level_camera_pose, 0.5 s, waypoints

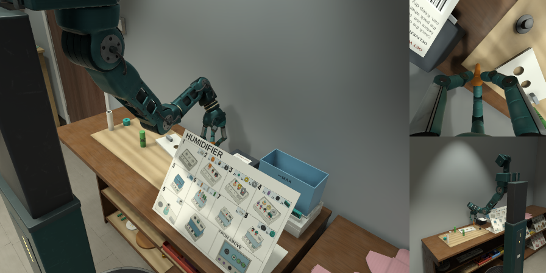R 65 662 1029, 0 100 0, -86 0 52, 18, tips 0 -18 152, 13 8 152, -16 9 152. Base. Camera 752, 3 52 85, 100 -5 0
R516665507500600500414500552018t500500500i500500500m500500500 B500500500

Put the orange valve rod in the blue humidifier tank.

R516656504502600499412502547003t500515493i482490489m518490490
